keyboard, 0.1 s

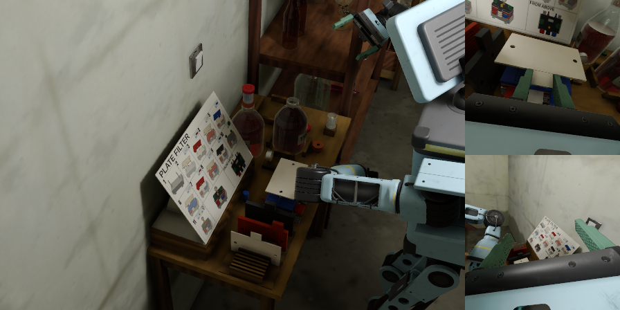R 349 966 1454, -81 7 -59, -56 -43 71, 110. L 248 1413 1281, -85 39 34, 37 0 93, 35. Base. Camera 1544, 0 71 71, 100 0 0

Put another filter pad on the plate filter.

L> f2 x5
